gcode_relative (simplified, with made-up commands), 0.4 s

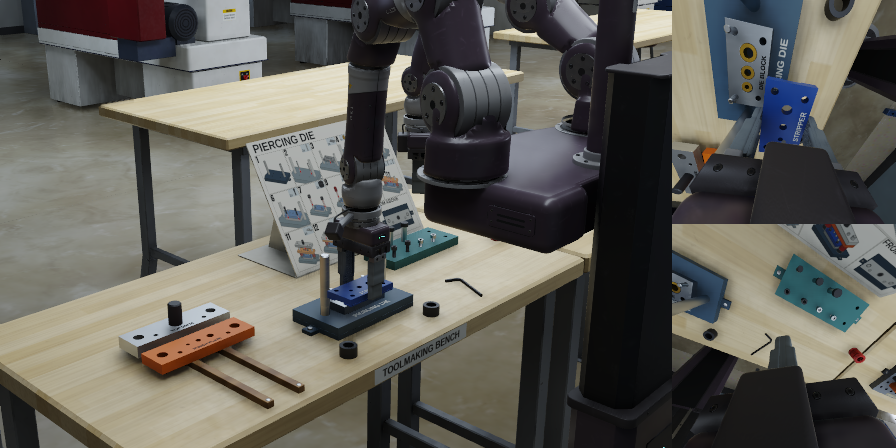R 452 -203 184, 0 0 -100, 62 -78 0, 0. L 334 105 90, 0 1 -100, -100 1 0, 58. Base. Camera -681 1221 736, 66 -68 -33, -72 -69 0

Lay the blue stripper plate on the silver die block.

T1 G91 G1 X0.1 Y-0.4 Z-0.1
T2 G91 G1 X8.5 Y-41.8 Z-2.7 A0.0 B0.0 C0.0 S47.8
